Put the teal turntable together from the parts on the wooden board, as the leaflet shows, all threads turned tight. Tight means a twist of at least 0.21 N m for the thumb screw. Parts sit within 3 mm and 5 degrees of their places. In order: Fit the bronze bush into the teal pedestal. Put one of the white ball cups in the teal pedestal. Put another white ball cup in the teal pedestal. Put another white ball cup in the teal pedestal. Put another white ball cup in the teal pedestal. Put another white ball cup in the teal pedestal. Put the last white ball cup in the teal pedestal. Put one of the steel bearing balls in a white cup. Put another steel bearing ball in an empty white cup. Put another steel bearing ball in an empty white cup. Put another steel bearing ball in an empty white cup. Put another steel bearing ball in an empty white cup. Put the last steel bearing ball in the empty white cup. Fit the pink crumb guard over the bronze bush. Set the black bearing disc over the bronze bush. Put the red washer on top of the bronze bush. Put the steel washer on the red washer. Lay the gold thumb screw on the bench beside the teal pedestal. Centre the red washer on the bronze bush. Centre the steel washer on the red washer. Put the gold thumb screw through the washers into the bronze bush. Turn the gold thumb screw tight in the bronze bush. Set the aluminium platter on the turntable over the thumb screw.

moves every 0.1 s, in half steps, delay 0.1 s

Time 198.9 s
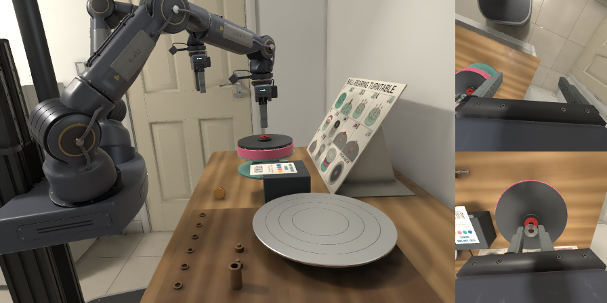C515 R526545475500600500508500600027e467462428 L474515527500600500481500598110e398439523

R500536498
R498522498500500498510
R498510500
hold
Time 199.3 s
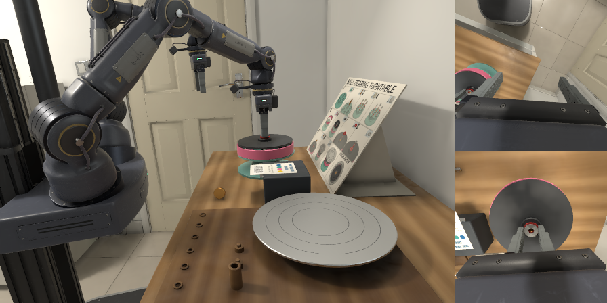C515 R526550474500600500508500600027e468464429 L474515527500600500481500598110e398439523

hold
R498496498
R498482498
R496466494502500502505
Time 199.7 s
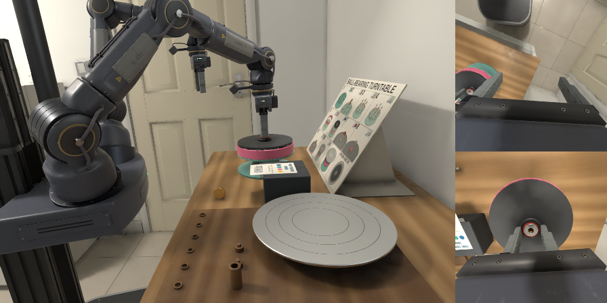C515 R526550475500600500508500600037e468464429 L474515527500600500481500598110e398439523

R484460478502506504500
R471466460502516506500
R463480451502526510500
R463490453502532512500
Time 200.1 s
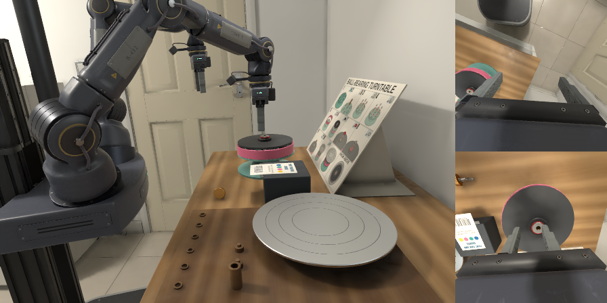C515 R521543468496600501518499598042e464457423 L474515527500600500481500598110e398439523

R465498456504536514500
R467498458504536514500
R467500460506536514500
R467500460506538514500
